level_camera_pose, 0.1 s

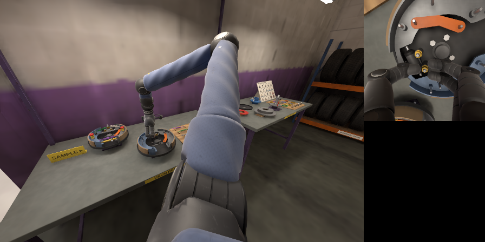R -211 483 721, -1 100 7, 9 8 -99, 14, tips 0 -19 159, 15 16 159, -15 19 160. Base. Head -76 27. Camera 577, 0 46 89, 100 0 0
R447621430499600507509508401014t500500500i500500500m500500500 B500500500 E500500

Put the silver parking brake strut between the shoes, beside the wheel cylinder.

R447618430499600507509508401015t500500499i500501501
